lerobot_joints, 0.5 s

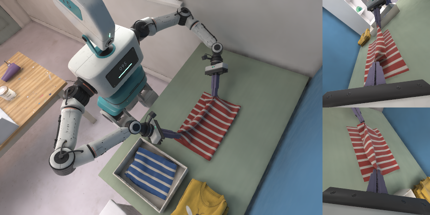R joints 100 50 -121 128 -143 38 41, 471 -83 67, 52 46 -72, 82 -49 28, 2. L joints 41 70 -60 92 145 -42 49, 514 233 66, 39 -83 -41, -78 -6 -63, 2. Torso joints 301. Base. Camera 770 -321 1004, -43 30 -85, 80 57 -20
{"right_j1.pos": 100.0, "right_j2.pos": 49.9, "right_j3.pos": -121.3, "right_j4.pos": 128.0, "right_j5.pos": -142.6, "right_j6.pos": 38.0, "right_j7.pos": 40.6, "right_grip.pos": 2, "left_j1.pos": 41.3, "left_j2.pos": 70.1, "left_j3.pos": -60.3, "left_j4.pos": 92.3, "left_j5.pos": 145.3, "left_j6.pos": -42.4, "left_j7.pos": 49.2, "left_grip.pos": 2, "t1.pos": 300.6, "forward.pos": 0.0, "left.pos": 0.0, "turn_left.pos": 0.0}

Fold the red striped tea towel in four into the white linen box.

{"right_j1.pos": 94.5, "right_j2.pos": 50.3, "right_j3.pos": -118.2, "right_j4.pos": 131.9, "right_j5.pos": -152.7, "right_j6.pos": 46.0, "right_j7.pos": 37.3, "right_grip.pos": 0, "left_j1.pos": 44.2, "left_j2.pos": 67.6, "left_j3.pos": -59.7, "left_j4.pos": 88.3, "left_j5.pos": 139.8, "left_j6.pos": -51.1, "left_j7.pos": 41.0, "left_grip.pos": 0, "t1.pos": 301.8, "forward.pos": -0.2, "left.pos": -0.1, "turn_left.pos": 0.0}
